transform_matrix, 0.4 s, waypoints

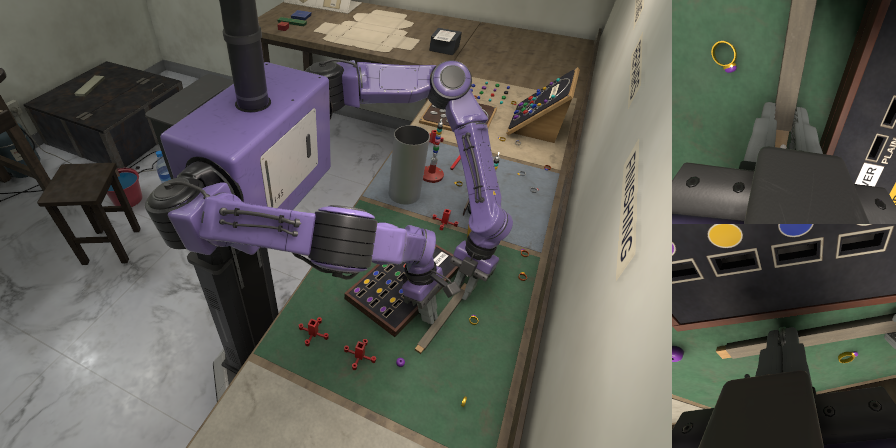R 468 20 31, 31 -7 -95, 21 98 -1, 5. L 514 139 17, -5 -25 -97, -98 20 0, 19. Base. Camera 563 -606 930, -34 62 -70, 88 47 -1
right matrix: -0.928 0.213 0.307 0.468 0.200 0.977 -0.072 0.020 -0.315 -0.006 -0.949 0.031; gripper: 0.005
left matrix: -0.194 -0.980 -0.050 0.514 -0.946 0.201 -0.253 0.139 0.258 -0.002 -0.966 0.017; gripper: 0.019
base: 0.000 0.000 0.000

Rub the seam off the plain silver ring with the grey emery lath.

right matrix: -0.922 0.212 0.323 0.462 0.201 0.977 -0.067 -0.019 -0.330 0.003 -0.944 0.031; gripper: 0.000
left matrix: -0.198 -0.979 -0.051 0.512 -0.944 0.205 -0.260 0.139 0.265 -0.003 -0.964 0.017; gripper: 0.000
